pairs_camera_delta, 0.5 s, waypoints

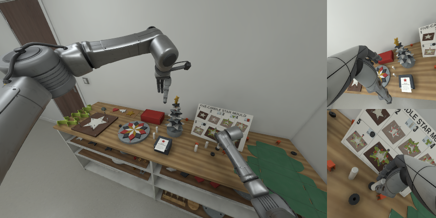R 431 262 836, 0 85 52, 34 -49 81, 13, tips 16 35 134, 24 63 135, 7 66 136, -11 59 132. L 8 -70 564, 0 85 52, 10 52 -85, 104, tips 9 10 133, 25 -112 135, 6 -113 135, -11 -113 131. Base. Head -6 31. Camera 758, 0 -85 -53

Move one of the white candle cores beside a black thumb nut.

R: position x=-26 y=-1 z=+66 rotation rx=+0.4 ry=+0.1 rz=+0.0 grip=-13 thumb thumb_x=+0 thumb_y=+12 thumb_z=-3 index index_x=-1 index_y=-7 index_z=-2 middle middle_x=+0 middle_y=-6 middle_z=-2 ring ring_x=+0 ring_y=+1 ring_z=+0 | L: position x=+1 y=+0 z=-2 rotation rx=+0.1 ry=+0.1 rz=+0.0 | base forward=+0 left=+0 turn_left=+0.0
